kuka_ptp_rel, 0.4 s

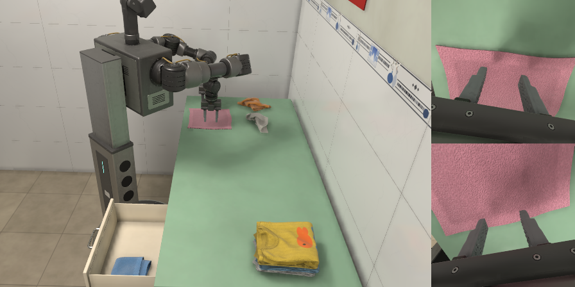R joints 88 9 -115 98 -65 -6 -46, 469 -85 829, 0 0 -100, 69 -73 0, 53. L joints 83 1 -107 58 -72 3 7, 594 67 832, 0 0 -100, 61 -79 0, 52. Torso joints 757. Base. Camera -857 -1407 1838, 61 59 -53, 71 -71 3

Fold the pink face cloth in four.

R: PTP_REL {A1 -0.94, A2 -1.01, A3 -0.65, A4 -1.63, A5 0.80, A6 -0.32, A7 -2.75}
L: PTP_REL {A1 -1.80, A2 -3.27, A3 0.08, A4 -7.23, A5 0.11, A6 0.45, A7 3.84}
